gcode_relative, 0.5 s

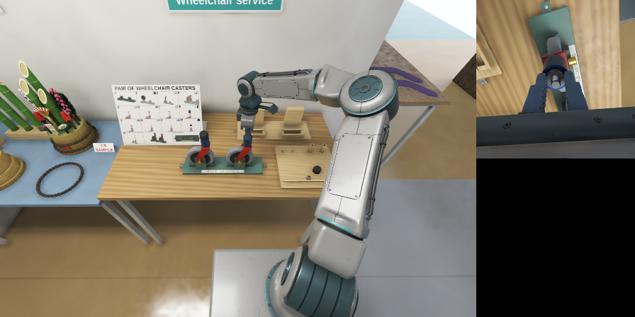R 605 110 207, 0 0 -100, -99 17 0, 22. Base. Head 0 51. Camera 0 150 798, 63 0 -78, 0 -100 0

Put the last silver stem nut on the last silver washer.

G91 G1 X0.1 Y-0.6 Z2.9 A0.0 B0.0 C0.0 S38.2
